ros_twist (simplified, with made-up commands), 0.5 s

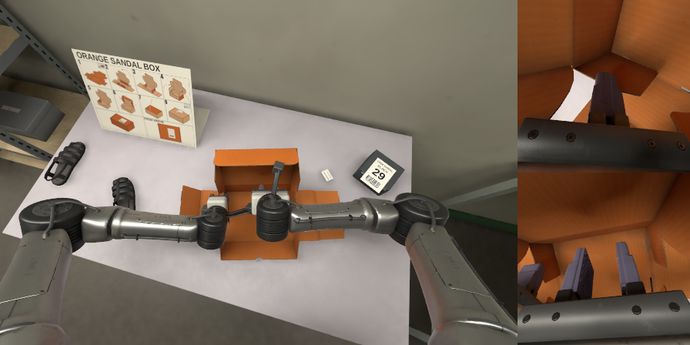R 401 -29 174, 60 1 -80, 1 -100 0, 30. L 394 118 93, 63 0 -78, -78 -2 -63, 0. Base. Head 0 69. Camera 216 0 804, 36 0 -93, 0 -100 0

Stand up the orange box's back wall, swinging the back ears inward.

right_twist: {linear: {x: 0.137, y: 0.002, z: 0.004}, angular: {x: 0.00, y: 0.12, z: 0.00}}
right_gripper: {position: 0.000}
left_twist: {linear: {x: 0.000, y: 0.000, z: 0.000}, angular: {x: 0.00, y: 0.00, z: 0.00}}
left_gripper: {position: 0.000}
cmd_vel: {linear: {x: 0.000, y: 0.000}, angular: {z: 0.000}}
head: {pan: 0.00, tilt: 0.00}
